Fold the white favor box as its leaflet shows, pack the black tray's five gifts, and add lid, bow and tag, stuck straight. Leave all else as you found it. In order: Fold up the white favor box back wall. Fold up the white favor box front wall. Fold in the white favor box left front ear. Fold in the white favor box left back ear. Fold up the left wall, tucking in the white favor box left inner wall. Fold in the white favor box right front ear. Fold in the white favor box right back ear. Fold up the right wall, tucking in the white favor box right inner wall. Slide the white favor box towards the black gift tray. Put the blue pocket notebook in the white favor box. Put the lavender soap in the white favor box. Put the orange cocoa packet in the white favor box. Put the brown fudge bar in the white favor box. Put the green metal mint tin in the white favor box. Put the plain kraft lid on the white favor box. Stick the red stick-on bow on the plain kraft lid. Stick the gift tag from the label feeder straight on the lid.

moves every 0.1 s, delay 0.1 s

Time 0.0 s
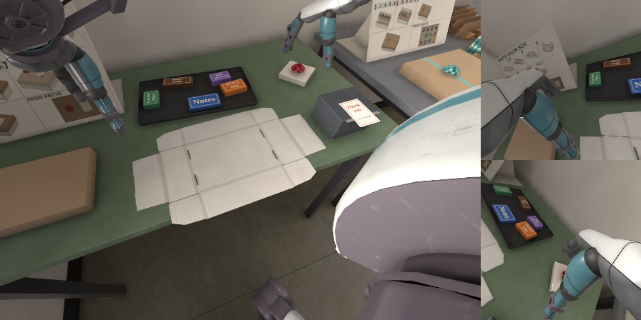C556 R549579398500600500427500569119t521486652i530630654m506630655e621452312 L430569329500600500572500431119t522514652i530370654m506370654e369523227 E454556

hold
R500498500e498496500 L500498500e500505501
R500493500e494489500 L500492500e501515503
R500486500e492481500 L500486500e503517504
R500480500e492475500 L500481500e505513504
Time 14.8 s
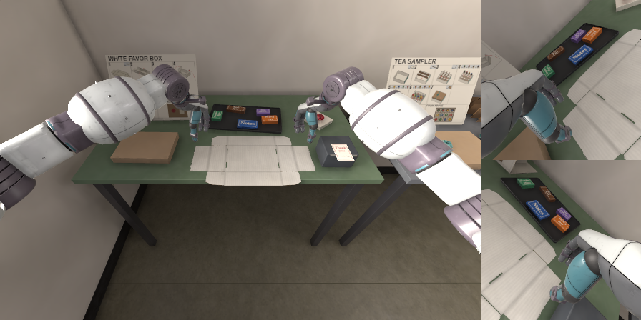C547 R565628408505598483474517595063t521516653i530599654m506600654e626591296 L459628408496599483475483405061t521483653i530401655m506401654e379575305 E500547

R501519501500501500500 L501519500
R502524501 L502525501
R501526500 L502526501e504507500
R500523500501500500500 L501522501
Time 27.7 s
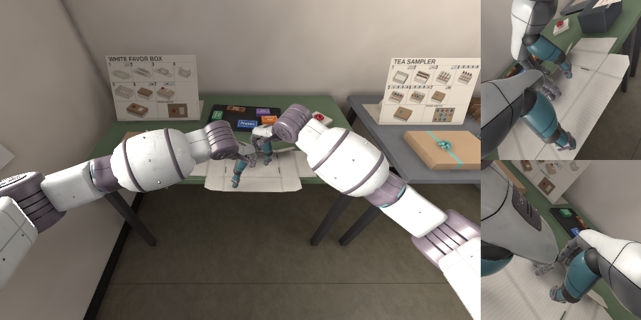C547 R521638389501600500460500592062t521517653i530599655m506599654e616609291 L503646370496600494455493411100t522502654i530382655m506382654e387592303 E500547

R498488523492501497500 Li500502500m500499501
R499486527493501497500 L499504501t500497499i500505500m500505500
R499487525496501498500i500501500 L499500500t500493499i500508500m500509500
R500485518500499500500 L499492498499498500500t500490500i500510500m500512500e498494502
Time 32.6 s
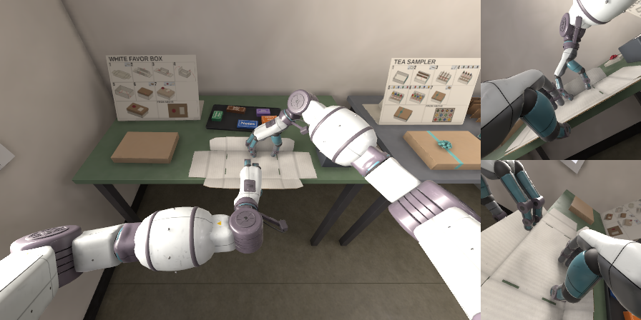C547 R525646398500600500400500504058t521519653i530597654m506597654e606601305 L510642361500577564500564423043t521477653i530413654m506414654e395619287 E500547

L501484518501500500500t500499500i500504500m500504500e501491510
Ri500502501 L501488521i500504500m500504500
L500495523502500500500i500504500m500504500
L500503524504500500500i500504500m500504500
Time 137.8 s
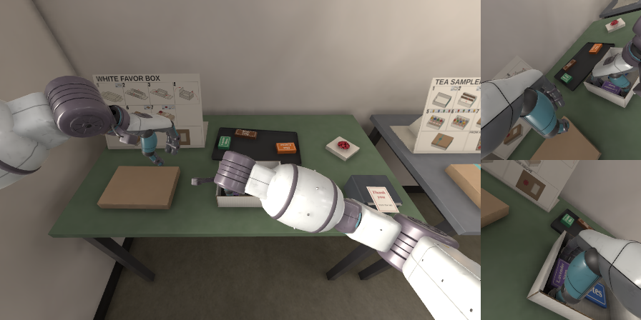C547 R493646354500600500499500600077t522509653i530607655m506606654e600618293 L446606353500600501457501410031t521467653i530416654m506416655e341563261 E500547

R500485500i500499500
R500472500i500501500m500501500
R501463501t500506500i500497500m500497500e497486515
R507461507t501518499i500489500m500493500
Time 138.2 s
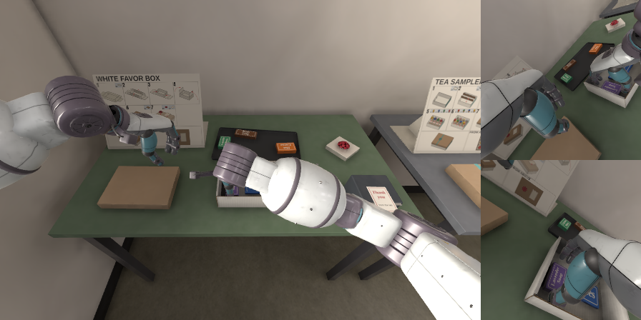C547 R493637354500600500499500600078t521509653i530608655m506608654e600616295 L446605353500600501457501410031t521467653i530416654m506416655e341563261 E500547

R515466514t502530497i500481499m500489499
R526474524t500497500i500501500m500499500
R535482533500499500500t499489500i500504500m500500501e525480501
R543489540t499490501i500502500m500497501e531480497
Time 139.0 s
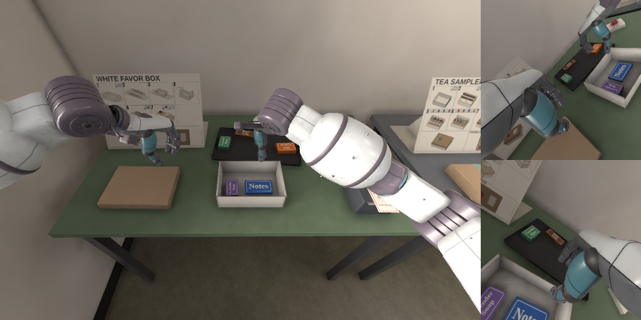C547 R521621380501600499497501600063t521516653i530600655m506600655e615601298 L446605353500600501457501410031t521467653i530416654m506416655e341563261 E500547

R547509543501499500500e518491492
R545513541e514493493
R541513538501499500500e511494495
R531511528
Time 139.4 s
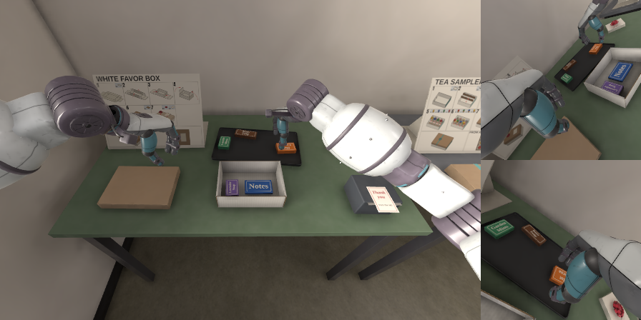C547 R541626399501600499496501600064t521516653i530600655m506600655e623596296 L445605353500600501457501410031t521467653i530416654m506416655e341563261 E500547

R519507517
R508504508
R502502502501500500500
hold
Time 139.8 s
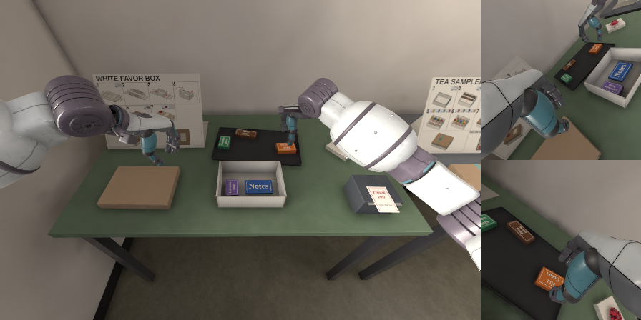C547 R548628406500600499495501600064t521516653i530600655m506600655e625595295 L446605353500600501457501410031t521467653i530416654m506416655e341563261 E500547

hold
R500507500
R501515500
R501525500
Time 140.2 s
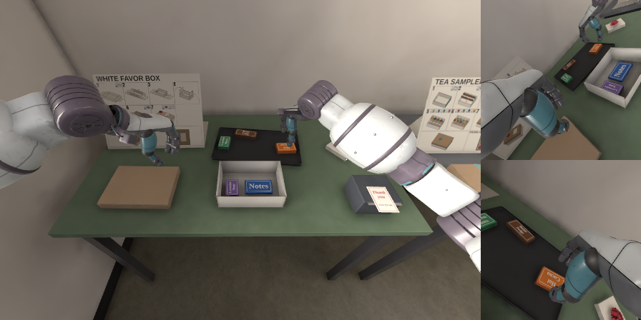C547 R548630406500600500495500600064t521516653i530600655m506600655e625596295 L446605353500600501457501410031t521467653i530416654m506416655e341563262 E500547

R501531501501500500500t500502500i500498500m500498500
R501531500t500505500i500495500m500495500
R501524500t500505500m500495500e500506495
R500514500t500504500i500495500m500495500
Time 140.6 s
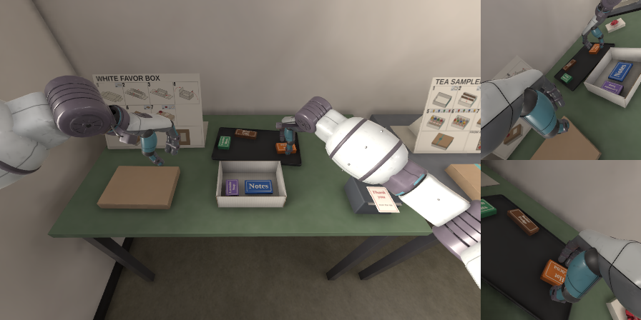C547 R548642406500600500495500600058t522519653i530597655m506597655e624600292 L446605353500600501457501410031t521467653i530416654m506416655e341563261 E500547

R500505500t500504500i500495500m500495500
Ri500495500m500495500
Rt500504500i500495500m500495500
R500500500t500499500i500495500m500499500
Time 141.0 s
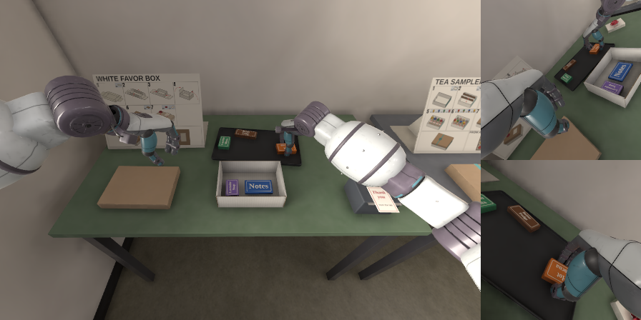C547 R548645406500600501495499600049t522523653i530591655m506591655e624601291 L446605353500600501457501410031t521467653i530416654m506416655e341563262 E500547

Rt500501500i500499500m500499500
Rt501514498i500493499m500496499
Rt502528494i500485496m500491497
Rt503536490i500478494m500488496
Rt502533491
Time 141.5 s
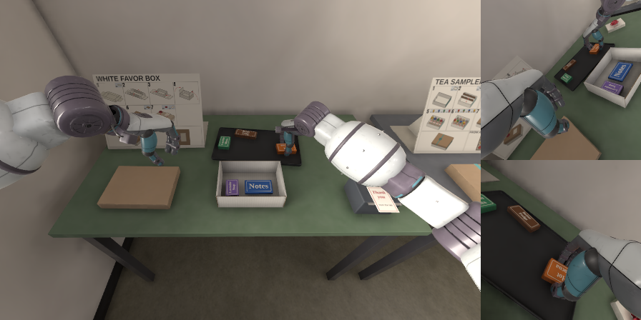C547 R548645406500600501495499600045t522525653i530589655m506590655e624601291 L446605353500600501457501410031t521467653i530416654m506416655e341563261 E500547

Rt503534490i499477493m501486496
hold
R500499500i499477494
R500493500
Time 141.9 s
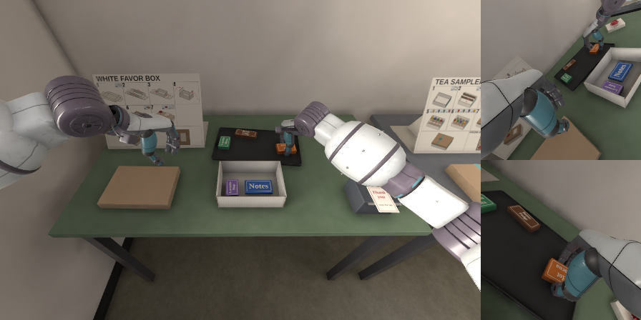C547 R548645406500600501495499600043t522526653i530588654m506589654e624601291 L446605353500600501457501410031t521467653i530416654m506416655e341563261 E500547

R500485499
R498473497
R495465492
R488463480
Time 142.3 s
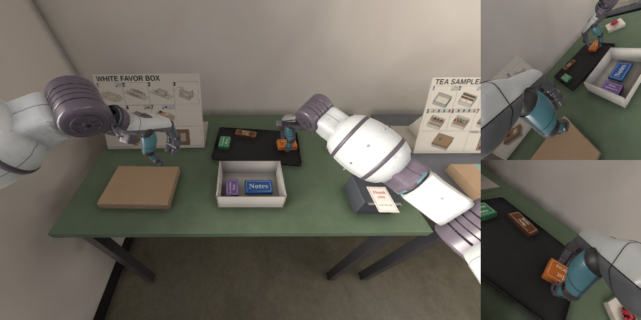C547 R548636405500600501495499600043t522526653i530589654m506589654e624599292 L446605353500600501457501410031t521467653i530416654m506416655e341563261 E500547

R481467467499501500500e507493499
R473473454e505497497
R469479446499501500500e502502496
R466488442499502500500e499507496
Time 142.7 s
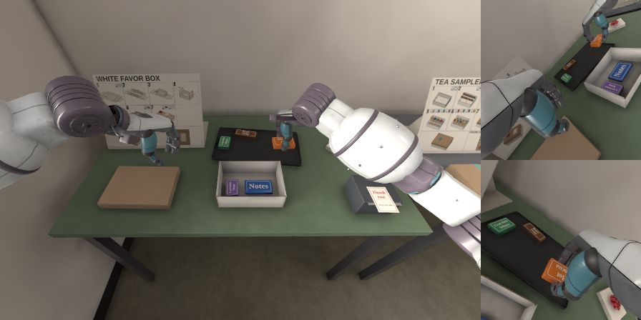C547 R539623389500600501496499600043t522526653i530589654m506589654e627597292 L446606353500600501457501410031t521467653i530416654m506416655e341563261 E500547

R466494442e495510498
R466500443499501499500e491513498
R468505446499501499500e488515498
R475506458499501500500e489512499
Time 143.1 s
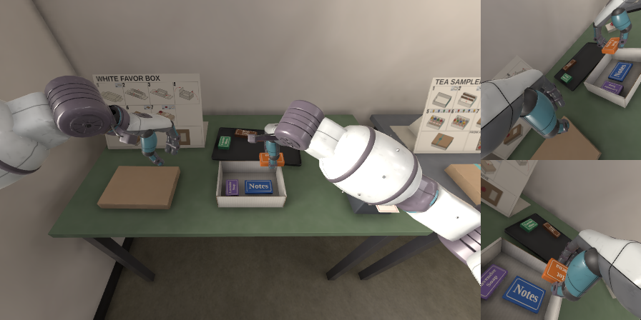C547 R525621364500600502499498600043t522526653i530589654m506589654e626601289 L446606353500600501457501410031t521467653i530416654m506416655e341563262 E500547

R484505473
R493502488
R498501496
hold
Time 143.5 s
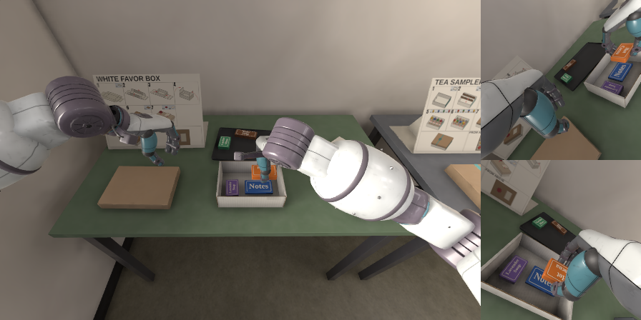C547 R519622354500600501499499600043t522526653i530589654m506589654e623605289 L446606353500600501457501410031t521467653i530416654m506416655e341563262 E500547

R500500500499500500500
R500500500
R500501500
R500505500
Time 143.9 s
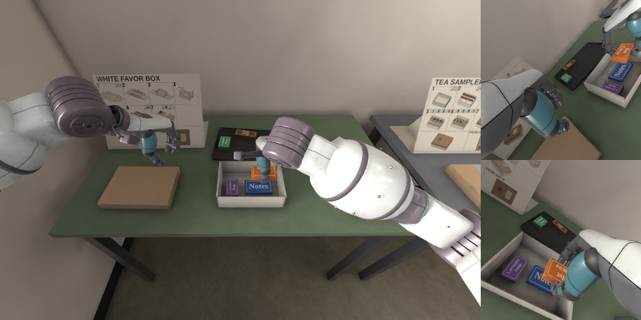C547 R519623353500600500499500600043t522526653i530589654m506589654e622605289 L446606353500600501457501410031t521467653i530416654m506416655e341563262 E500547

R500511500
R499521500
R499529500
R500532500
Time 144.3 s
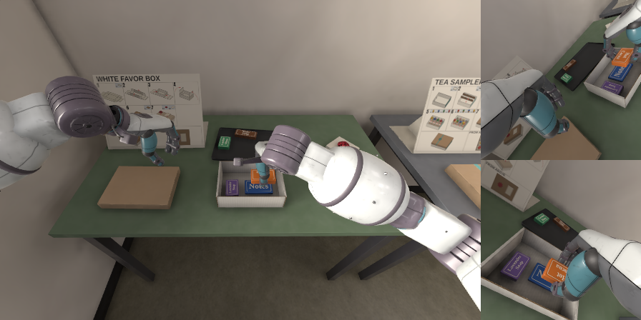C547 R519629354500600500499500600043t522526653i530589654m506589654e622607287 L446606353500600501457501410031t521467653i530416654m506416655e341563262 E500547

R500530500t501526494i500482496m500490498e503508490
R500525500t500509499i500494499m500497499e503505492
R501519500t500499500i500501500m500500499
R500511500m500501500
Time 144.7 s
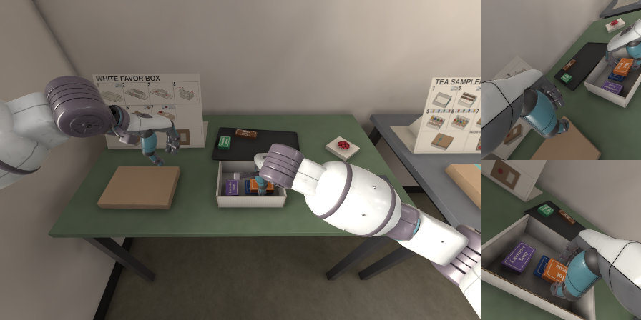C547 R519641354500600500499500600045t522524653i530589655m506590655e623611283 L446605353500600501457501410031t521467653i530416654m506416655e341563261 E500547

R500505500i500501500
Rt500501500i500501500m500501500
Rt500498500i500503500m500503500
R500502500t500495500i500507500m500506500
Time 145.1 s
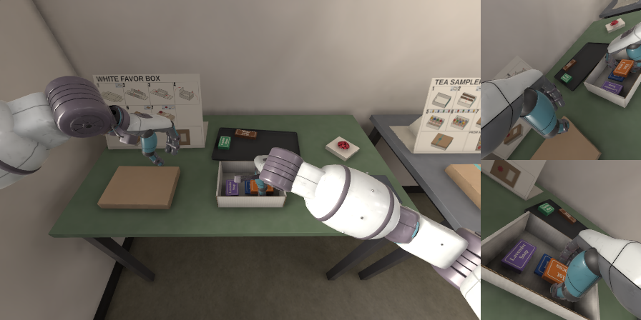C547 R519643354500600501499499600048t522523653i530591654m506592654e623612282 L446606353500600501457501410031t521467653i530416654m506416655e341563262 E500547

Ri500508500
Rt500498500i500507500m500505500
Rt500501500i500505500
R500500500i500499500
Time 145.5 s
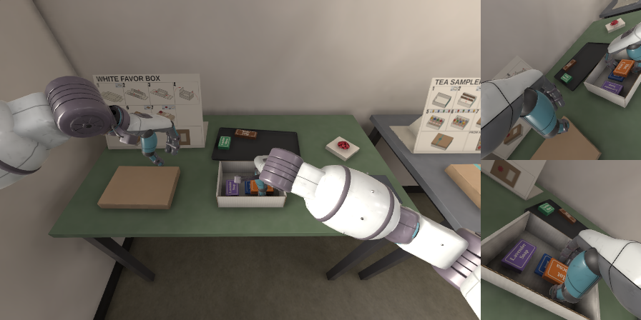C547 R519643354500600501499499600058t521519653i530598654m506596654e623612281 L446606353500600501457501410031t521467653i530416654m506416655e341563262 E500547

R500495500i500497500m500503501
R500487501
R500475502500499500500m500499500
R499466504500498500500t500497500i500502500m500501500
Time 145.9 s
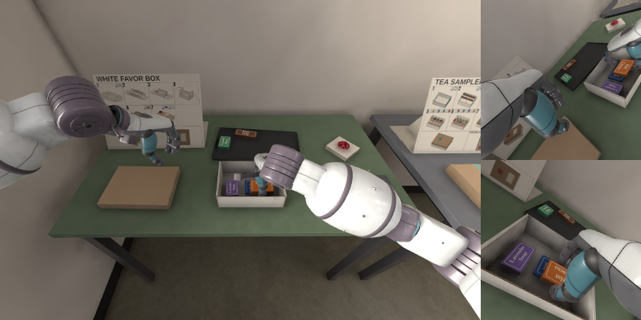C547 R519639354500600501499499600057t522520653i530596654m506599655e623611282 L446606353500600501457501410031t521467653i530416654m506416655e341563261 E500547

R497465513500493500500t500494500i500506500m500504500e500482518
R496470525500487500500t500491500i500509500m500508500e502478519
R495478540499480500500t500489500i500511500m500510500e501477520
R493485551499474500500t500489500i500511500m500510500e498478520
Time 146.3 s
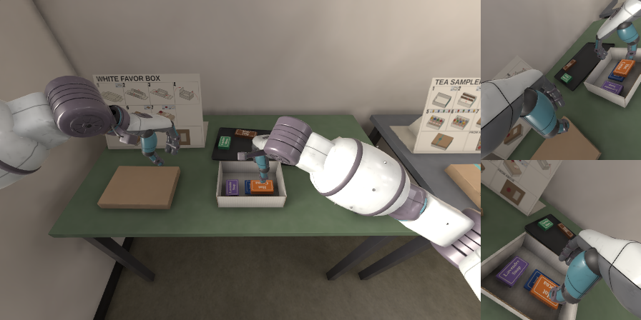C547 R517625362500600501485499599071t521513653i530604654m506604655e623604289 L446605353500600501457501410031t521467653i530416654m506416655e341563262 E500547

R491491559500470501500t500489500i500511500m500510500e493479522
R490494562501469501500t500489500i500510500m500511500e488480524
R490498563501468501500t500489500i500510500m500511500
R491501562501468502500t500490500i500509500m500509500
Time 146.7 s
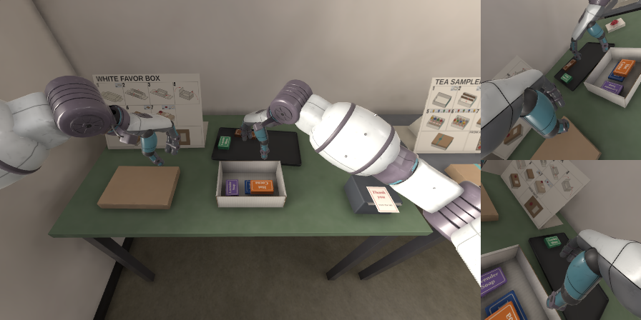C547 R513622387502600500443501582099t521498653i530618655m506618655e619595300 L446605353500600501457501410031t521467653i530416654m506416655e341563262 E500547

R491506560501470502500
R491509558501472501500t500498500
R491511553501474501500
R492511547501476501500
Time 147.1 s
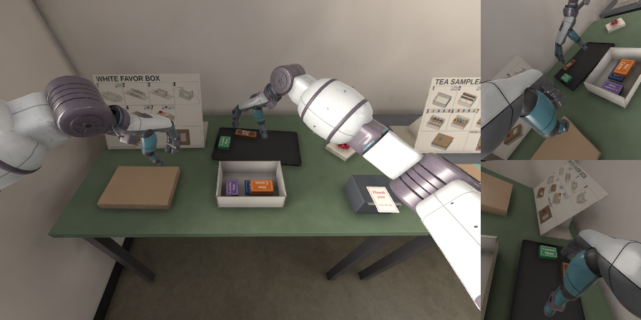C547 R509624412501600500413501549114t521490653i530625654m506625655e603588313 L445605353500600501457501410031t521467653i530416654m506416655e341563262 E500547

R494511539501480500500
R495507529501486500500
R497504518501491500500
R499502508501496499500
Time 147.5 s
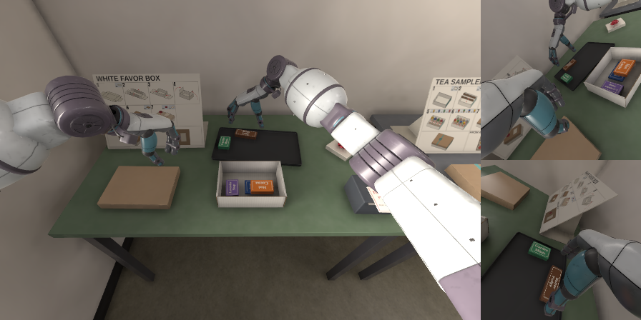C547 R506628427499600499403499523114t521491653i530625655m506625655e582581324 L446606353500600501457501410031t521467653i530416654m506416655e341563261 E500547

hold
hold
hold
R501507501m500501500
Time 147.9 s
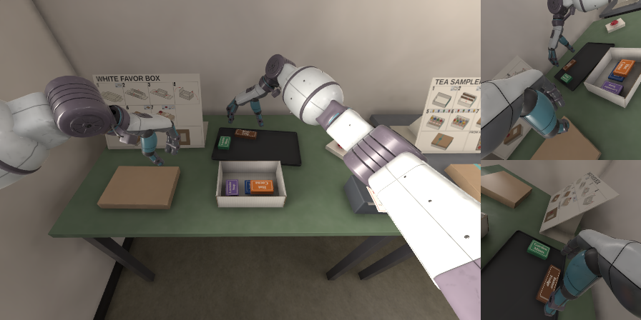C547 R506628429500600500402500522114t521491653i530625655m506625655e578580326 L446605353500600501457501410031t521467653i530416654m506416655e341563262 E500547

R502515501
R502525501500499500500
R502531501t500501500i500498500m500499500
R501532500t500504500i500495500m500496500
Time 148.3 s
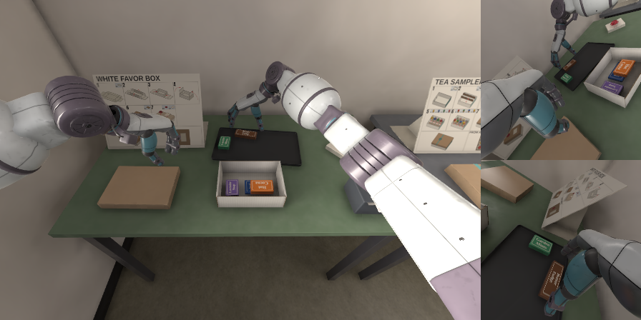C547 R507636429500600500402500521114t521491653i530625655m506625655e576582325 L446605353500600501457501410031t521467653i530416654m506416655e341563262 E500547

R500526500t500504500i500495500e496506498
R500514500t500504500i500495500m500496500
R501505500t500504500i500495500m500496500
Rt500504500i500495500m500495500
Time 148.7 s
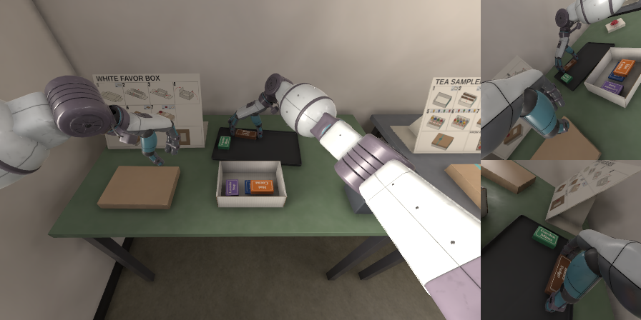C547 R507645429500600500402500521103t521496653i530618655m506621655e574585324 L446605353500600501457501410031t521467653i530416654m506416655e341563261 E500547

Rt500504500i500495500
Rt500499500i500501500m500495500
Ri500501500m500495500
Rm500495500
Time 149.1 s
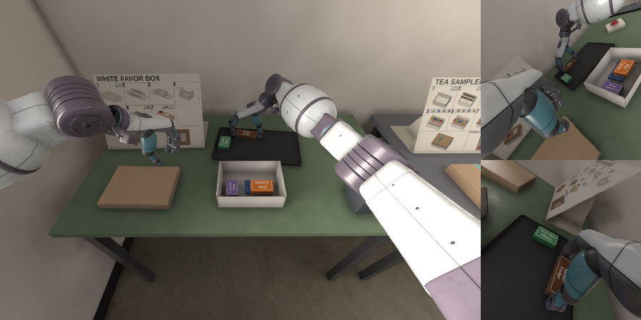C547 R507645429500600501402500521100t521497653i530617654m506617654e574585324 L446605353500600501457501410031t521467653i530416654m506416655e341563262 E500547

Rm500495500
Rt500506501i500496501m500498501
Rt501520502i500487501m500494500
Rt501534501i500479501m500489500
R500501500t501537499i500476500m500487499
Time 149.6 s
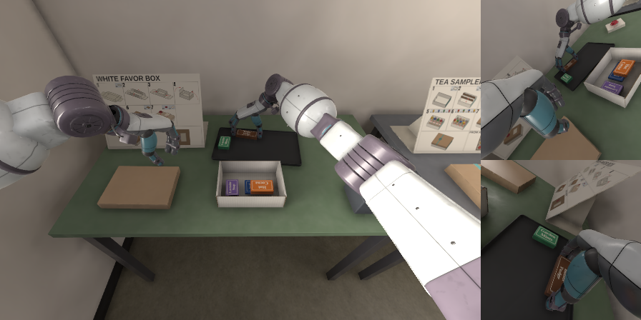C547 R507645429500600501402500521096t521499654i530615655m506616654e574585324 L446605353500600501457501410031t521467653i530416654m506416655e341563262 E500547

R500500500m500487499
R500496500
R500489500t502535499m500486499
R500477499
R500468495
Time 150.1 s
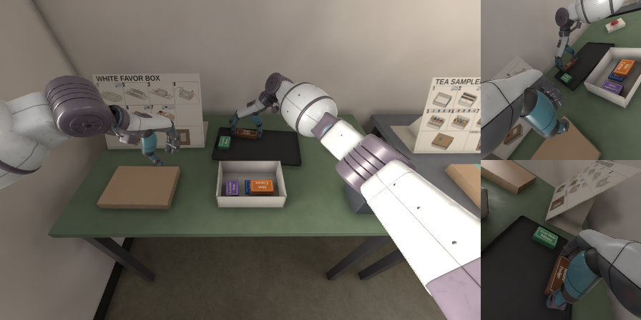C547 R507643429500600500402500521094t521501654i530614655m506615654e575584324 L446605353500600501457501410031t521467653i530416654m506416655e341563261 E500547

R501466485500499500500
R503470473500497500500
R505475459500496501500e542507484
R506479449499496501500e547509479
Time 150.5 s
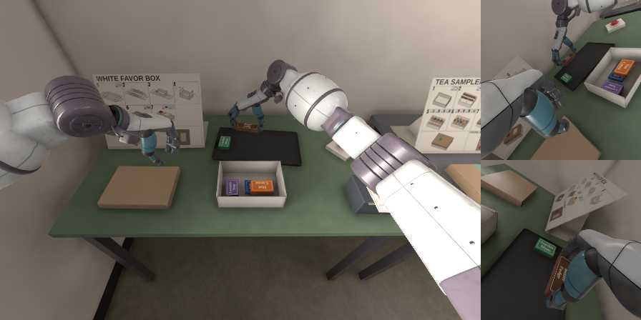C547 R508630423501600501402501519094t521501654i530614655m506615654e585583322 L446605353500600501457501410031t521467653i530416654m506416655e341563261 E500547

R507484442499495501500e545511477
R506488440498495501500e542511475
R506491440498495500500
R506494439498495500500
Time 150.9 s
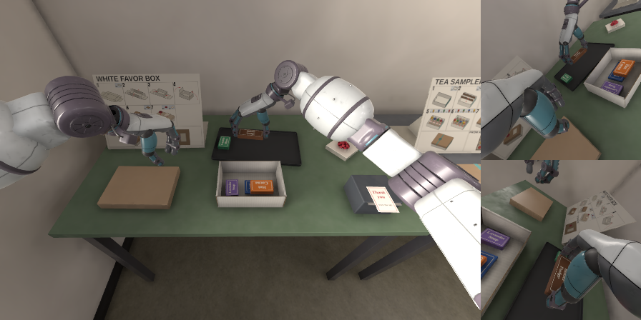C547 R511622399500600502401500513094t521501654i530614655m506615654e605588313 L445605353500600501457501410031t521467653i530416654m506416655e341563261 E500547

R506498439498495501500
R507502439499494501500
R507505441499494500500e530505473
R506505447498495500500e526503476
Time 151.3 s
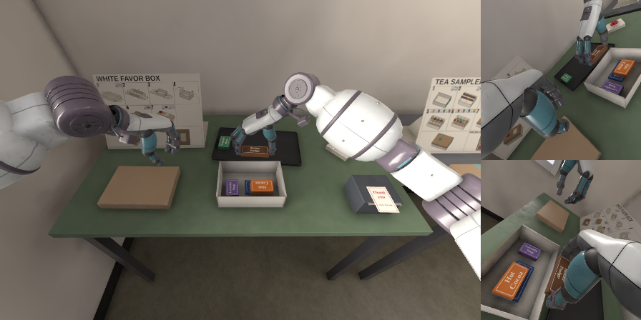C547 R514621372500600502400500505094t521501654i530614655m506615654e620592301 L446605353500600501457501410031t521467653i530416654m506416655e341563261 E500547

R504504461e518503482
R502504476498498501500e510502489
R500502489
R500501497
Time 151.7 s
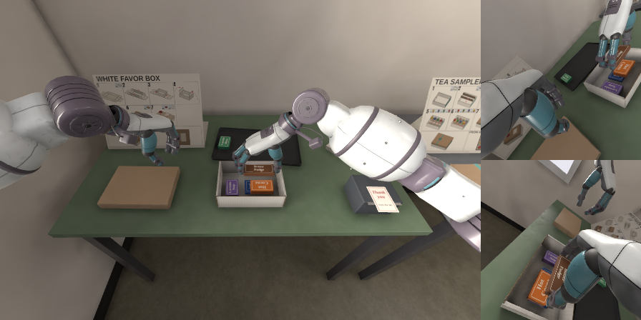C547 R516623355500600502400500500094t521501654i530614655m506615654e629593293 L445605353500600501457501410031t521467653i530416654m506416655e341563262 E500547

hold
hold
R502505500
R503512501
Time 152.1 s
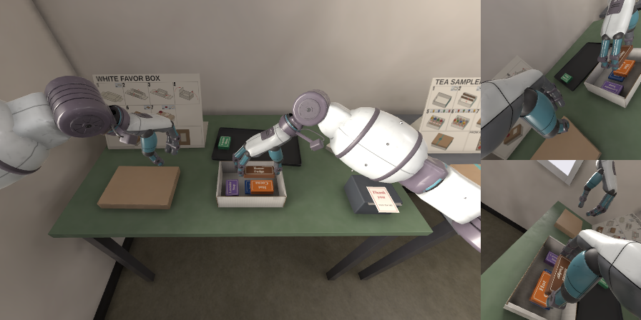C547 R516623354500600501400500500094t521501654i530614655m506615654e629593292 L446606353500600501457501410031t521467653i530416654m506416655e341563261 E500547

R504522502
R505528503
R504528502
R502523501t501526500i499482500m500490499
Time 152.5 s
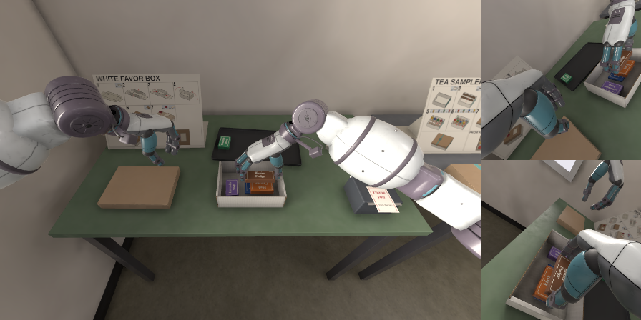C547 R517632354500600500400500500094t521501654i530614655m506615654e629596290 L446606353500600501457501410031t521467653i530416654m506416655e341563261 E500547

R501514501t500509501i500494501m500497500
R500507500t500499500i500501500m500501500
R500503500
Ri500501500m500501500
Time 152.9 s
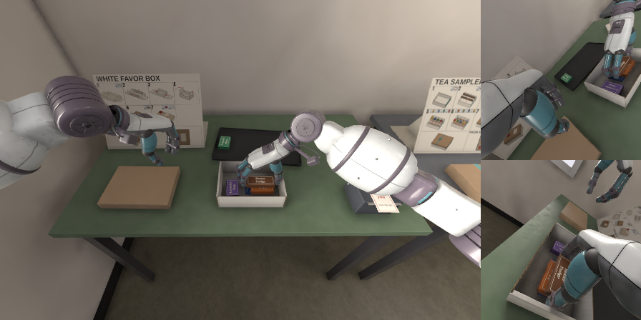C547 R518638355500600500400500500096t521499654i530615655m506616654e629599288 L446605353500600501457501410031t521467653i530416654m506416655e341563262 E500547

Rt500500501i500501500m500501500
R501501500500500500500t500498500i500502500m500502500
Rm500502500
hold
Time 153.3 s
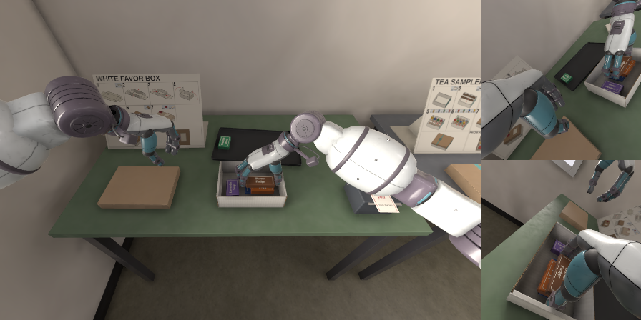C547 R518639355500600500400500500100t521498654i530618655m506618654e629599288 L446606353500600501457501410031t521467653i530416654m506416655e341563261 E500547

hold
hold
R500493500
R499484501t500498499i500499500m500498500
R497473505500503500500t500502499i500496500m500495500
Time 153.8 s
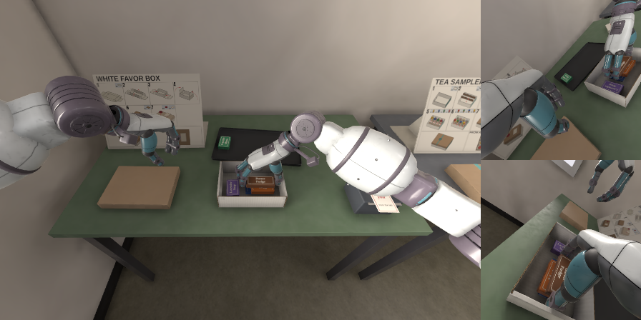C547 R518638355500600500400500500101t521497654i530618655m506619654e629598288 L446606353500600501457501410031t521467653i530416654m506416655e341563261 E500547

R494467510500509500500t500506500i500496500
R487472524500520500500t500505500i500496500m500495500
R479482538500530500500t500505500i500496500m500496500
R473490547500537500500t500504500i500496500
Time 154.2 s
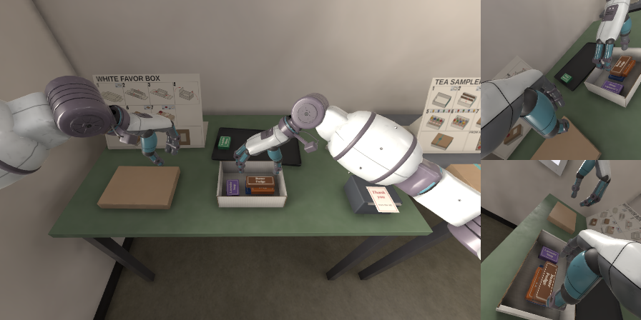C547 R515626361500600501401500515093t521501653i530614655m506614654e627595293 L445605353500600501457501410031t521467653i530416654m506416655e341563262 E500547

R470493552500540500500i500499500
R469497553501541500500t500511500i500493500m500495500
R470500553502542500500t500499500i500501500m500499500e454506526
R470506552502542499500t500499500i500501500m500501500e448507526
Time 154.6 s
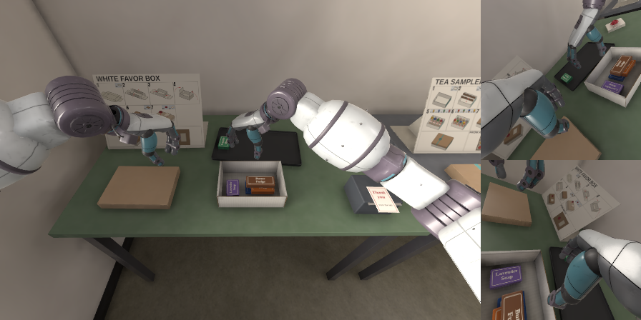C547 R503622382500600498426501567083t521507653i530610655m506610654e612597303 L446606353500600501457501410031t521467653i530416654m506416655e341563262 E500547

R470509552502542499500e439507526
R470513550502541499500e434506523
R472513547503538498500e434501521
R479511535503528498500e447498515
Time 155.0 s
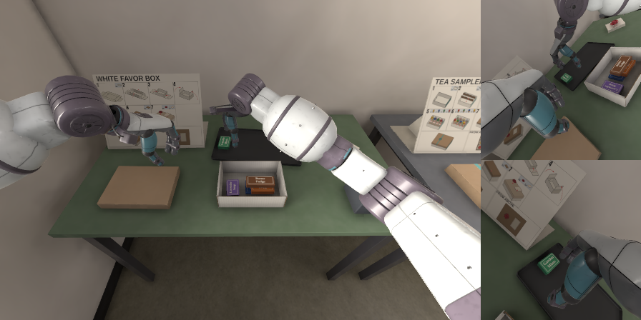C547 R490626405499600498480502598085t521506653i530611655m506611654e587599314 L446605353500600501457501410031t521467653i530416654m506416655e341563262 E500547

R487508522502518499500
R495504510502509499500
R498502502
hold
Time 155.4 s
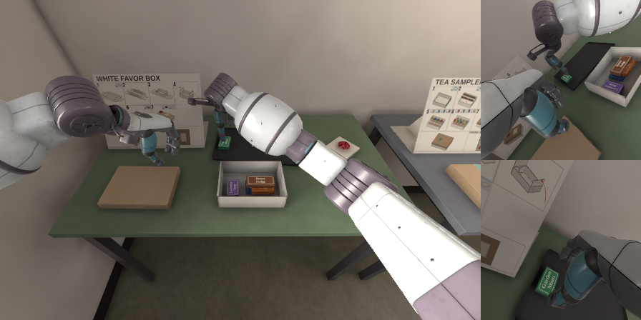C547 R484629416499600499510501599085t521506653i530611655m506611654e570598319 L446606353500600501457501410031t521467653i530416654m506416655e341563262 E500547

hold
R499507500
R498515499
R496525498
